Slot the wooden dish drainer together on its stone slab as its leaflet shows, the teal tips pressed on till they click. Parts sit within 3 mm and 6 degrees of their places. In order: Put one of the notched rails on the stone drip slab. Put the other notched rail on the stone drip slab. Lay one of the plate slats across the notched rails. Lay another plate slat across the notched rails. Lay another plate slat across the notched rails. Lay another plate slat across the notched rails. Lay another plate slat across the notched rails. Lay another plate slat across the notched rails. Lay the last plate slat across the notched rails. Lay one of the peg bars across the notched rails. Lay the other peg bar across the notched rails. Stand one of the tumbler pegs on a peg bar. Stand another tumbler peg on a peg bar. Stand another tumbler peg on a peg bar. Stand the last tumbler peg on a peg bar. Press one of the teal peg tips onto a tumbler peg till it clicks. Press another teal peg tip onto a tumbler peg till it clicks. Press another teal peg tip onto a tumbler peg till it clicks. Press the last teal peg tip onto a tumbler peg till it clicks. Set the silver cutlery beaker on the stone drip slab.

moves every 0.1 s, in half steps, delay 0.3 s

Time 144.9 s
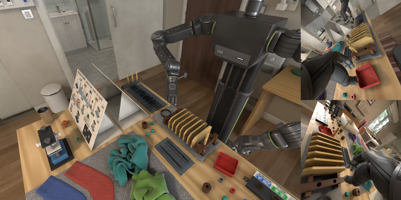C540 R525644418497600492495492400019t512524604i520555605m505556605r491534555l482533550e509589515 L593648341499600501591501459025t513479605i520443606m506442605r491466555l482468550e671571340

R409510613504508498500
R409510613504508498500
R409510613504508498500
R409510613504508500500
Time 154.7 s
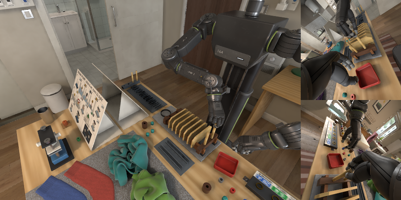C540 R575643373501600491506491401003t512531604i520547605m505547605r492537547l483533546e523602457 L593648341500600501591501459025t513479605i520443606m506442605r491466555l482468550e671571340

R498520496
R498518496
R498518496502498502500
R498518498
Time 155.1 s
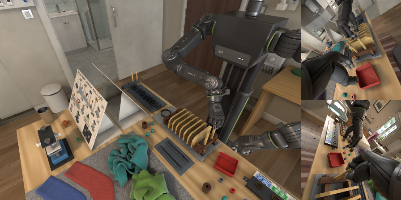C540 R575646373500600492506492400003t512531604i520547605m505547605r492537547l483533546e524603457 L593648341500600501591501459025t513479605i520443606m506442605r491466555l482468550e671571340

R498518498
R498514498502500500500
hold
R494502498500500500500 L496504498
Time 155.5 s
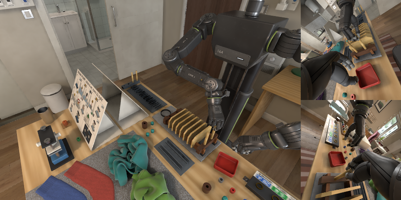C540 R575648373499600493506493400003t512531604i520547605m505547605r492537547l483533546e525604457 L593648341500600501591501459025t513479605i520443606m506442605r491466555l482468550e671571340

R496502498
hold
hold
hold
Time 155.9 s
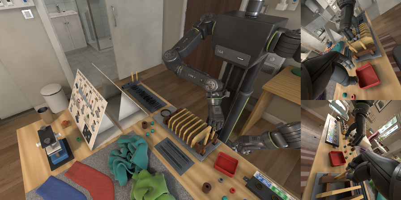C540 R575648373499600493506493400003t512531604i520547605m505547605r492537547l483533546e525604457 L593648341500600501591501459025t513479605i520443606m506442605r491466555l482468550e671571340

hold
Rl500499501
R498502498502500500500t500506498i499496499m500497499
Rt500499500i500501500m500501500l500501500
Rl500501499
R496498498t500499500i500502500m500502500
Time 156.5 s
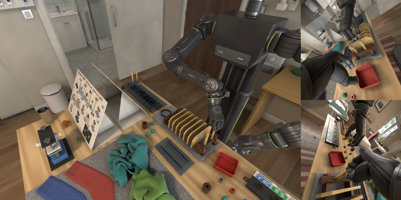C540 R575648373499600493506493400004t512531604i520547606m505547605r492537547l483532547e525604457 L593648341500600501591501459025t513479605i520443606m506442605r491466555l482468550e671571340

R496482500t500498500i500502500m500502500
R492466504t500497500i500503500m500503500
R478468524t500494500i500507500m500507500r500500502l500500501
R462482546502502498500i500505500r500498505l500500502
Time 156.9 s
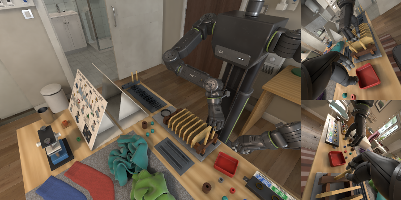C540 R575647373499600493506493400008t512529604i520550606m505549605r492537547l482533546e525604456 L593648341500600501591501459025t513479605i520443606m506442605r491466555l482468550e671571340

R445496568502504498500t501497500m500504500r500499503l500500503
R433506582502506498500r500498505e453494588
R423510595502506498500r500499504e451488606
R417512603504506500500l500500501
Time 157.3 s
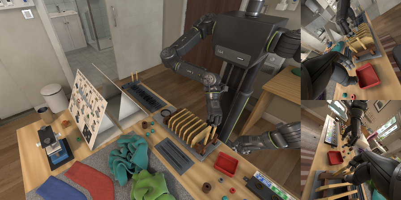C540 R570642379499600493505493400020t512523604i520555606m505556605r492535551l482533548e520602463 L593648341499600501591501459025t513479605i520443606m506442605r491466555l482468550e671571340

R415512607504506500500l500500501
R413514609504506500500r500500501
R413514609504506498500
R413514609504506498500
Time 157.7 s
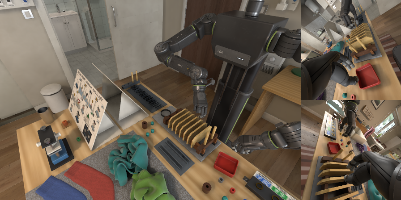C540 R558643395499600494501494400020t513523604i520555606m505556605r492534555l482533549e512599481 L593648341499600501591501459025t513479605i520443606m506442605r491466555l482468550e671571340

R413514609504506498500e497456646
R411514609504506500500e505446648
R411514609504506500500
R411514611504506498500
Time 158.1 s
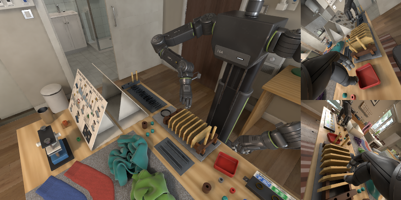C540 R544644414499600495497495400020t513523604i520555606m505556605r492534555l482533550e509594504 L593648341499600501591501459025t513479605i520443606m506442605r491466555l482468550e671571340

R411512609502506498500
R411512611502506498500 L498504496
R411512609502506500500
R409512609504508500500
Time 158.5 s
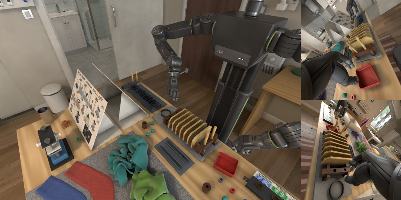C540 R529646432499600496493496400020t513523604i520555606m505556605r492534555l482533550e511585525 L593648341499600501591501459025t513479605i520443606m506442605r491466555l482468550e671571340

R409512611504508500500
R409512611504508498500
R409512611502506498500
R409512611502506500500
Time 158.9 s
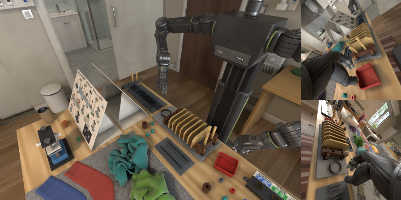C540 R515647451499600497490497401020t513523604i520555606m505556605r492534555l482533550e518577540 L593648341499600501591501459025t513479605i520443606m506442605r491466555l482468550e671571340

R409512611502506500500
R409512611502508500500
R411512611502508500500
R411512611502508500500
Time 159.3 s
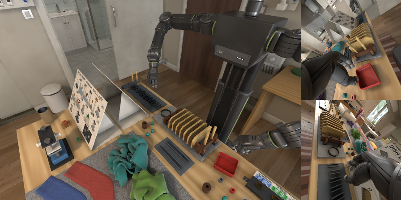C540 R501649469500600498486498401020t513523604i520555606m505556605r492534555l482533550e525572549 L593648341500600501591501459025t513479605i520443606m506442605r491466555l482468550e671571340

R411512611502506500500
R411512609502506500500
R411512609502506500500
R411510609504506500500
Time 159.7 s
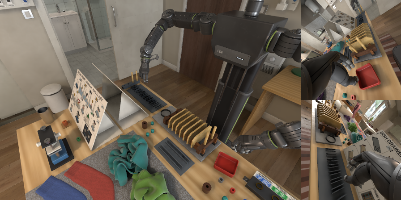C540 R487650488501600499482499402020t513523604i520555606m505556605r492534555l482533550e528570552 L593648341500600501591501459025t513479605i520443606m506442605r491466555l482468550e671571340

R413510605504506502500
R419510599502506502500
R425512591502506502500
R433518580502506500500
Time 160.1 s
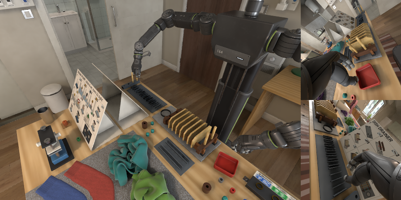C540 R473651506501600500478500402020t513523604i520555606m505556605r492534555l482533550e527571551 L592648342500600501591501459025t513479605i520443606m506442605r491466555l482468550e671571340

R452530558
R470542532
R486538514
R492524504
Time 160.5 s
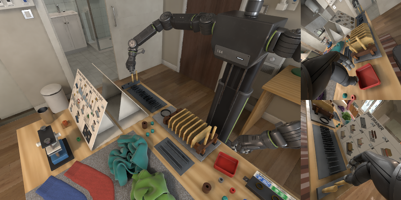C540 R462654520501600500475500403020t513523604i520555606m505556605r492534555l482533550e523575547 L592648342500600501591501459025t513479605i520443606m506442605r491466555l482468550e671571340

hold
hold
R496504498502500500500
hold
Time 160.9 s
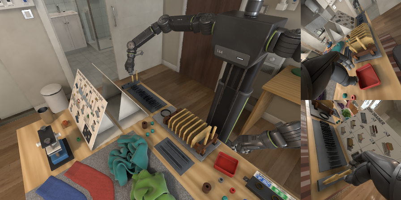C540 R461658522501600500475500403020t513523604i520555606m505556605r492534555l482533550e521577544 L592648342500600501591501459025t513479605i520443606m506442605r491466555l482468550e671571340

hold
R494504500
R494506500t500504500i500494500m500495500 L496494496t500502500i500498500m500499500
R494508498 L492472502
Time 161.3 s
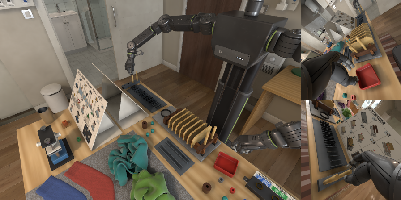C540 R461658522501600501475501403020t513523604i520555606m505556605r492534555l482533550e521577544 L592648342500600501591501459025t513479605i520443606m506442605r491466555l482468550e671571340

Rt500504500i500493499m500495499 L476460518500496500500
Rt500504500i500493499m500494499 L452464540500490500500m500499500
Rt500504500i500494500m500495500 L428478561500484500500
Rt500504500i500495500 L411492575500482500500
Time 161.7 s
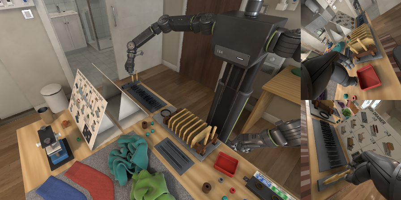C540 R461658521501600501475501403011t513527604i520550606m505551605r492534555l482533550e521577544 L591644343500600500592501460028t513481605i520441606m506441605r491466555l482468550e672570340

Rt500501500m500500499 L401500583500480500500
Rt500507498i499498498m500498498 L399504589502480500500e436498484
R494494500t501512496i498496498m500495497r500500497l501500498 L397504591502480502500e420506487
R496474500t501511496i498497498 L397504591500480502500e412512491
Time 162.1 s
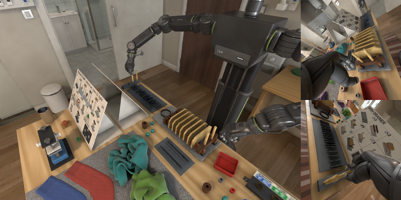C540 R461658521500600501475501403006t513528605i521545606m505548606r492534555l482533550e521577544 L578641355500600500595499469028t513481605i520441606m506440605r491466555l482468550e662570337

R500454492i499496499 L399504589500480502500
R510444476500498500500t501509497i499495498m499494498r500500498l500500498 L401504587500478502500
R526450452498496500500r500500498 L415512573500482502500
R541464424498494500500t501510497m499493497r500500498l500500498 L438526554500486500500
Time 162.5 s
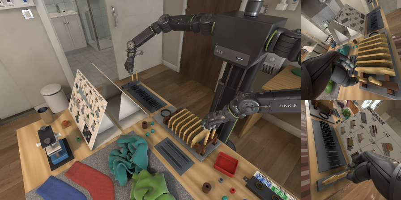C540 R461654521500600501475501403004t513530604i520545605m506548605r492534553l482533548e522575546 L561641371501600500598499480028t513481605i520441606m506440605r491466555l482468550e643572335

R555480402498492500500t501511496i498495498r500500498l500501498 L462530530
R563486388496490500500t501513496i498494498m500493497r500500498 L480524512
R569490383496488498500t501514495r500500498l500501498
R569490381496490498500
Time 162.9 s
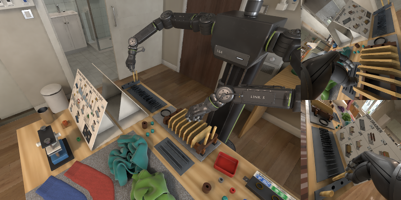C540 R467648511500600501477501403003t513530604i520545605m505548605r492534550l482533546e527571551 L550643382500600500599500489028t513481605i520441606m506440605r491466555l482468550e629578337

R569490381496490498500i499493497m500492496r499501498l500501498
R569490379496490500500t501513495
R569490381496490500500
R569490381496490500500
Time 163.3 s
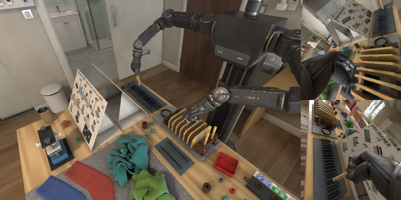C540 R479645492500600499483499402003t513530604i520545605m505548605r492534548l482535544e527570551 L549645382500600500599500489028t513481605i520441606m506440605r491466555l482468550e627579338

R569490381496490500500i498495498r500501500
R567490378496490500500
R567490380496488500500
R567490380496490500500
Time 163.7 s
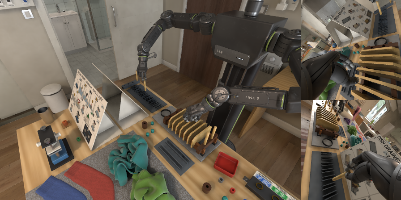C540 R491643472500600497488497401003t513530604i520544605m505548605r491535547l482535543e525572548 L549645382500600500599500489028t513481605i520441606m506440605r491466555l482468550e627579338

R567490380496490500500t500508497i499497498m500494497r500501499e476510468
R567492380496490500500e472508462
R565490382496490500500i499497499
R565492382496490500500t500509497
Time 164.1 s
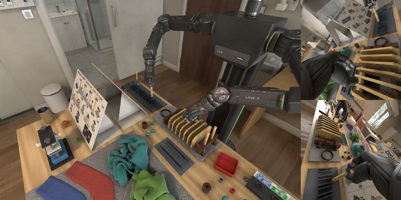C540 R503641453500600496494496400003t513530604i520544605m505548605r491536547l482535543e519577541 L549645382500600500599500489028t513481605i520441606m506440605r491466555l482468550e627579338

R565490382496490500500
R565490382496490500500t500511497i499496499m499493497
R561492388498492500500t500512496i499495498
R557494398498492500500
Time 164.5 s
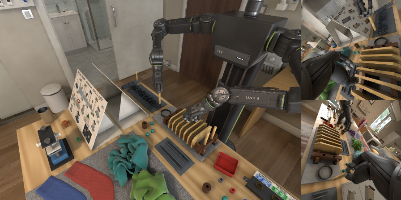C540 R514639433501600494500494400004t513530604i520545605m505548605r492536547l482535543e511581527 L549645382500600500599500489028t513481605i520441606m506440605r491466555l482468550e627579338

R543506418498494500500t501512496m500492496
R526522446t501513496
R512530470
hold
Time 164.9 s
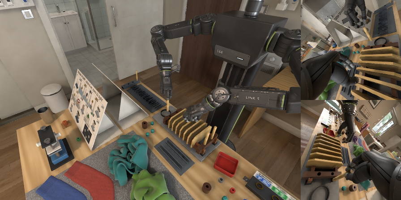C540 R525638416501600493505493400003t512530604i520544605m505548605r492536547l482535543e507587512 L549645382500600500599500489028t513481605i520441606m506440605r491466555l482468550e628579338

Rm500491496
hold
R496506498
hold
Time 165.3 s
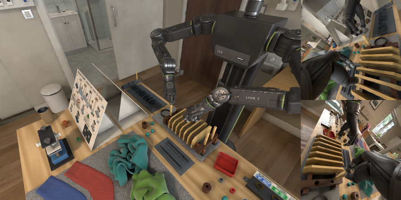C540 R527641413501600492505492400003t513530604i520544605m505548605r492536547l482535543e507590508 L549645382500600500599500489028t513481605i520441606m506440605r491466555l482468550e628579338

Rl501499502
Rm499494497
hold
Rl501499502
hold
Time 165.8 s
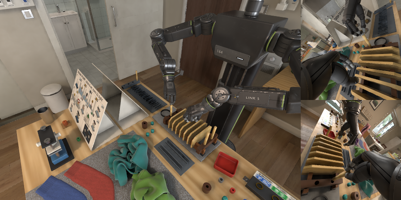C540 R527641413501600492506492400003t513530604i520544605m506548605r492536547l482534544e508590508 L549645382500600500599500489028t513481605i520441606m506440605r491466555l482468550e628579338

Rl501499502
hold
hold
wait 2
R496504500
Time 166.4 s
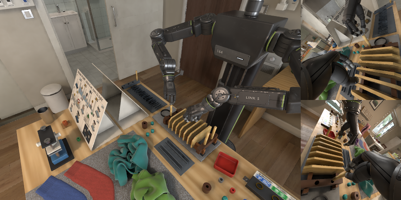C540 R527641413501600492506492400003t513531604i520544605m505549605r492536547l483533546e508590508 L549645382500600500599500489028t513481605i520441606m506440605r491466555l482468550e628579338

R492506504
R492508504
R492508504
R494508500
R494510498
R496512498
R496514498
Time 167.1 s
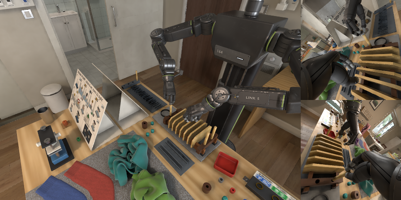C540 R526642414501600492506492400003t513531604i520544605m505549605r492536547l483533546e508590509 L549645382500600500599500489028t513481605i520441606m506440605r491466555l482468550e628579338

R496516498
R498518496502500502500
R498518496
R498518494502500504500
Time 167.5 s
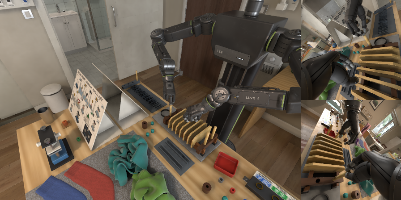C540 R526643414501600492506492400003t513531604i520544605m505549605r492536547l483533546e508590509 L549645382500600500599500489028t513481605i520441606m506440605r491466555l482468550e628579338

R498518494
R500518496504498504500
R500518496
R500518496
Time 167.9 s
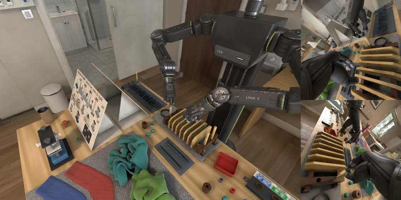C540 R526645413499600493505493400003t513531604i520544605m505549605r492536547l483533546e508592508 L549645382500600500599500489028t513481605i520441606m506440605r491466555l482468550e628579338

R498516496502500502500e502498514
hold
hold
R496506498
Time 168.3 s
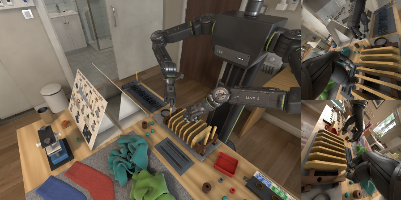C540 R527648413498600494506494400003t513531604i520544605m505549605r492536547l483533546e508593507 L549645382500600500599500489028t513481605i520441606m506440605r491466555l482468550e628579338

hold
hold
hold
R496502498 L496502496500500500500
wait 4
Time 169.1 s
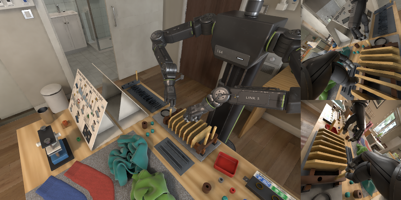C540 R527648413497600495506495400003t513531604i520544605m505549605r492536547l483533546e508592507 L549644382500600500599500489028t513481605i520441606m506440605r491466555l482468550e628579338

hold
R496504498500500498500t500507498i499497499m500496498l500499501
Rt500501500i500499500m500499500l500500501
R496502498t500499500i500501500m500501500l500501500
R496498498t500499500i500502500m500502500l500501499
R496482498t500498500i500503500m500502500
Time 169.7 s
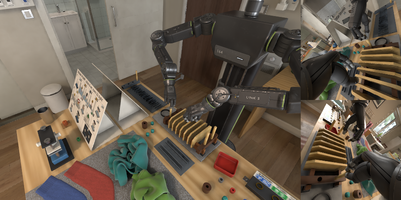C540 R527648413498600494506494400004t513530604i520545605m505549605r492536547l482532547e508592507 L549644382500600500599500489028t513481605i520441606m506440605r491466555l482468550e628579338

R492468504t500498500i500503500m500503500
R482470524t500494500i500509500m500506500r500498502l500500501
R470484550502502500500t500495500m500504500r500497503
R457500578r500499504
